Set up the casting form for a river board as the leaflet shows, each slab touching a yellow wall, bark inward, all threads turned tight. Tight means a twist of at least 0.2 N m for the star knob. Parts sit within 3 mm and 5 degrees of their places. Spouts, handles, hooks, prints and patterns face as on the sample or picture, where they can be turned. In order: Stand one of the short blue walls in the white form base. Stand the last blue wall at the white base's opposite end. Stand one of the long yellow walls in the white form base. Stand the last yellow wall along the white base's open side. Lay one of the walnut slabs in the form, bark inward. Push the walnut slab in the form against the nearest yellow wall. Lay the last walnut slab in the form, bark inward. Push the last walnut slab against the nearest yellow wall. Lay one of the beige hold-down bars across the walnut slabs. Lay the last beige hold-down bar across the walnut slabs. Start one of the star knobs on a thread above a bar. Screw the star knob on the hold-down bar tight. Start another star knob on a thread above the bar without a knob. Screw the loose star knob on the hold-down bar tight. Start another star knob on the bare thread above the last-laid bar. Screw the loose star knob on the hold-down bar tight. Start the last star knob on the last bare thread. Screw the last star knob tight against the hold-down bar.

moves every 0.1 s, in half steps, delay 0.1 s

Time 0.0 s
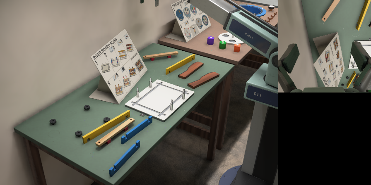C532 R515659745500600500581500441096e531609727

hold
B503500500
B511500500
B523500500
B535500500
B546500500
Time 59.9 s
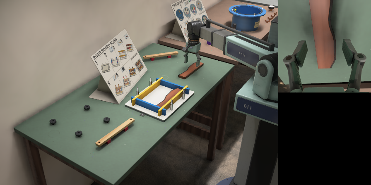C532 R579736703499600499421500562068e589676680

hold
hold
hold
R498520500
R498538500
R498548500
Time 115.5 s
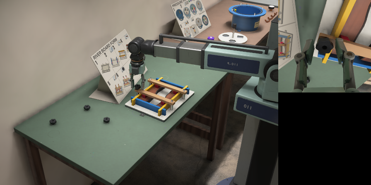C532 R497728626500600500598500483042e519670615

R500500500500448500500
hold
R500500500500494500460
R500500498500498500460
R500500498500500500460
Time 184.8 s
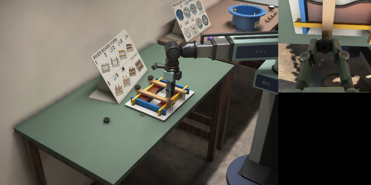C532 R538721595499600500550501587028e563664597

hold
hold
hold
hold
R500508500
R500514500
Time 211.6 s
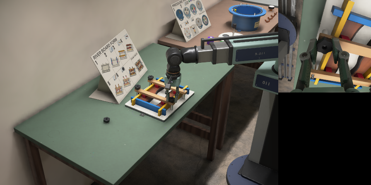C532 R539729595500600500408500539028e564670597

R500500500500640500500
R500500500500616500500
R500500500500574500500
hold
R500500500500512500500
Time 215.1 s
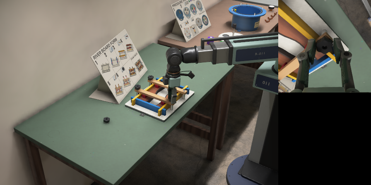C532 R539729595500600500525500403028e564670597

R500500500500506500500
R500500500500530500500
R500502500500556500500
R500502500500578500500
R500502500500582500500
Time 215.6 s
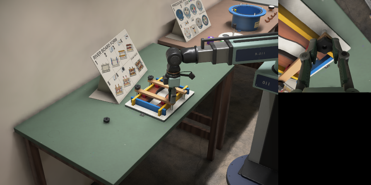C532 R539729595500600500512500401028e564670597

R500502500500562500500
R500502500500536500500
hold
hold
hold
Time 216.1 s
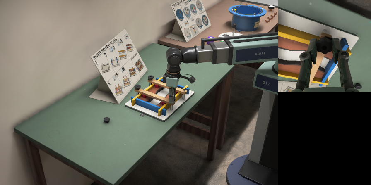C532 R539729595500600500476500403028e564670597

hold
R500502500500504500515
hold
hold
hold
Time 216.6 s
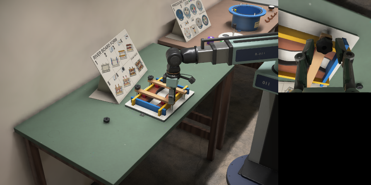C532 R539729595500600500474500403043e564671597

hold
hold
R498474500
R489452498500496500500
R457444490500486500500
R419456481500476500505
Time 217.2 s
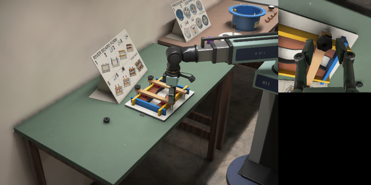C532 R539726595500600500474500403043e564668597

R385480474500470500500
R369498469500468498500
R365512468500466500500
R365520468500466500500
R365524468500464500500
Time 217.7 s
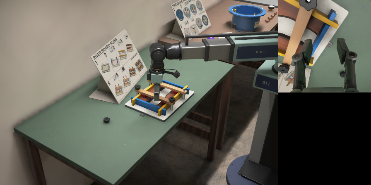C532 R517721590501600500494500400048e542664592

R365526468500464500500
R366526470500466500500
R366526470500466502500
R366528470500466502500
R367530469498466502500
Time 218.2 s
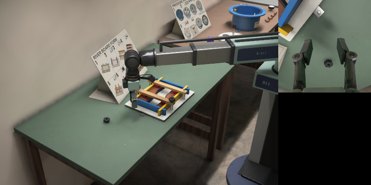C532 R489726584501600500519500402048e514669586

R372532470498466500500
R382532472500470500500
R406534478500474500500
R434532485500482500500
R464524491500488500500
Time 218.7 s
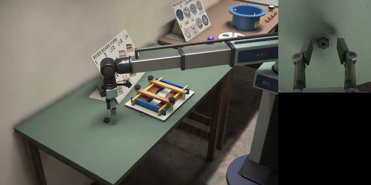C532 R464733577501600500541500409048e488674580

hold
R496504499500498502500
hold
hold
hold
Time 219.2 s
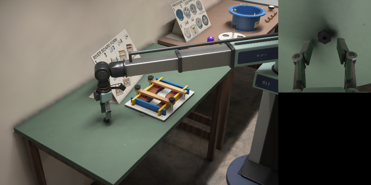C532 R459736576500600500546500411048e484677579

R500520500
R500538500
R500550500
R500546500
R502532500
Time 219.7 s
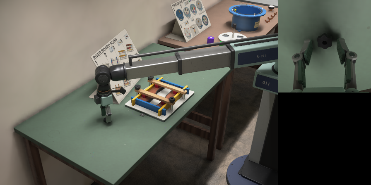C532 R459742576500600500545500411048e484681579

hold
hold
R500500500500500500460
R500500500500500500460
R498500500500500500460
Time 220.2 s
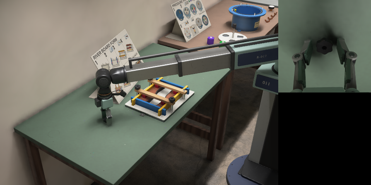C532 R459745576500600500545500411042e484685579

R500500500500500500467
hold
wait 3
R507484503500494500500
R516468507500486500500
R536458517500474500500
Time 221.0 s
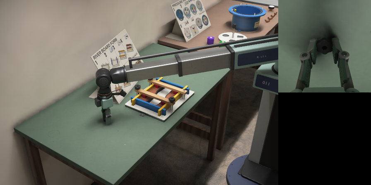C532 R460744577500600500547500412028e484685579

R556460526500464500500
R571466531500458500500
R578470533500454500500
R580472535500452500500
R583474537500452498500
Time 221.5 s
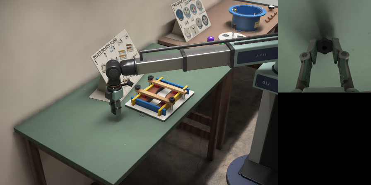C532 R472736582500600500569500427028e495678584

R583476537500452498500
R583478537500452498500
R583480537500452500500
R583480537500450500500
R585478536500450500500
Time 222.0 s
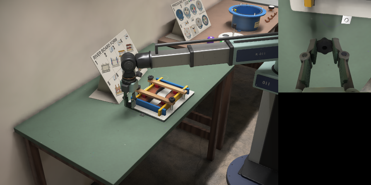C532 R489731590500600500590500456028e512673591

R583478537500452500500
R583478537500452500500
R583478537502452500500
R585478536502452500500
R585478536502452500500
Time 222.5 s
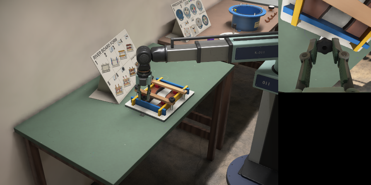C532 R507726598500600500599500489028e530669598

R583480537500452500500
R583480537500452498500
R583478537500452498500
R583478537500450500500
R583478537500450500500
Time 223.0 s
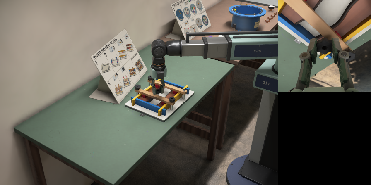C532 R524722605500600500597500524028e547665604

R585480536500450500500
R585482538500452500500
R585484536500452500500
R585488536502452500500
R583494537502452500500
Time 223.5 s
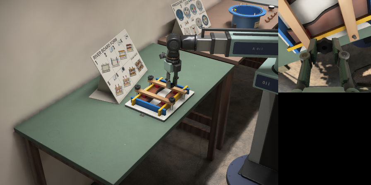C532 R542718613500600500583500556028e565662611

R578506535502454500500
R572516533500456500500
R551528522500466500500
R531532512500474500500
R513526506
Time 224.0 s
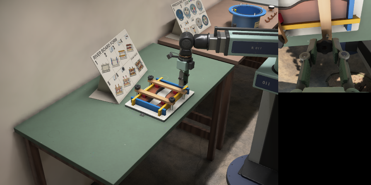C532 R556720620499600500562500579028e580663616

hold
hold
hold
R498508500
R498514500
R500518500
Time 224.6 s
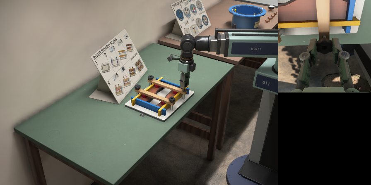C532 R557723620499600500558500581028e582666616

R500518500
R500516500
R500516500
R500514500
R500512500
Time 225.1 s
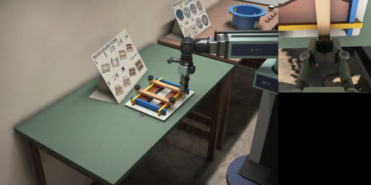C532 R557727620499600500558500581028e582669616

hold
hold
R500504500500544500500
R500502500500588500500
R500502500500624500500
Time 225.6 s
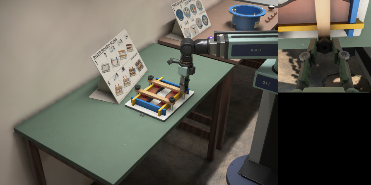C532 R557728620499600500562501579028e582669616

R500502500500636500500
R500502500500640500500
R500502500500642498500
R500502500500642498500
R500502500500642500500
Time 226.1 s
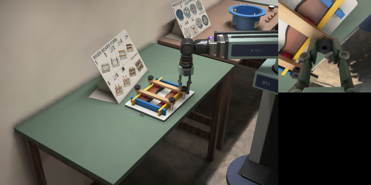C532 R557728620500600500600500498028e582669616

R498502500500640500500
R498502500500640500500
R498502500500640500500
R498502500500640500500
R498502500500640500500
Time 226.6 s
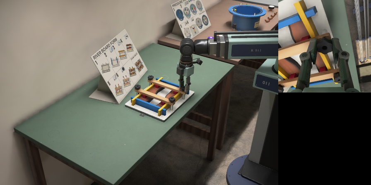C532 R557728620500600501551500414028e582670616

R498502500500640500500
R498502500500640500500
R498502500500640500500
R498502500500640500500
R498502500500640500500
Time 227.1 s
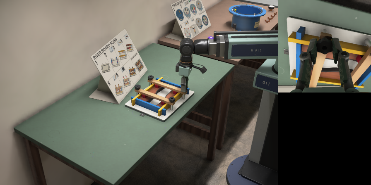C532 R557728620501600500455500411028e581670616

R498502500500640500500
R498502500500640500500
R498502500500640500500
R498502502500640500500
R498502502500640500500
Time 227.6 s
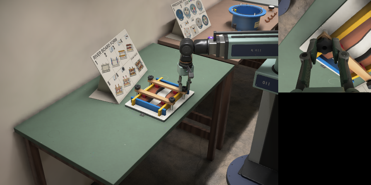C532 R557728620501600500401500490028e581670616

R498502502500640500500
R500502500500640500500
R500502500500640500500
R500502500500640500500
R500502500500632500500
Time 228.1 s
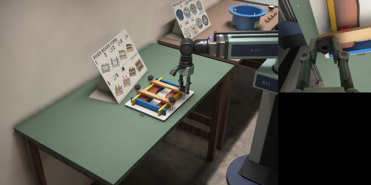C532 R557728620500600499438500578028e582670617

R500502500500594500500
R500502500500552500500
hold
hold
hold
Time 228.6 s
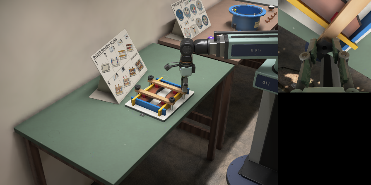C532 R557728620500600500495500600028e582670617

hold
R500502500500498500514
hold
hold
hold
hold
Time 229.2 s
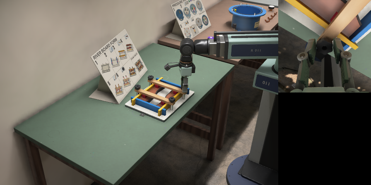C532 R557728620500600500495500600042e582670617

hold
R500500500500476500500
R500500500500434500500
R500500500500394500500
R500500500500370500500
